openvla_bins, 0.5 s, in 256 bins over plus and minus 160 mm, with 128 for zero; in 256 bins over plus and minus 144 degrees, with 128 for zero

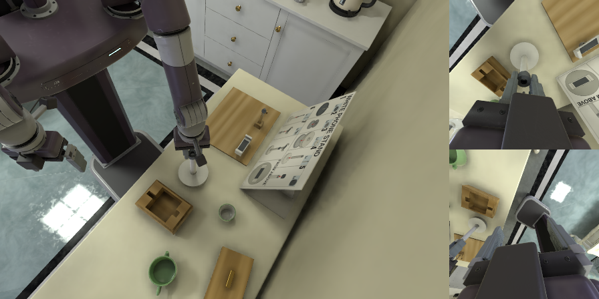R -396 37 615, -9 45 89, -100 -3 -8, 94. L -99 11 790, -9 45 89, 99 -8 14, 27. Base. Camera 1694, 9 -45 -89

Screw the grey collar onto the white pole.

128 128 128 128 128 128 255 128 129 131 128 128 128 48 128 128 128
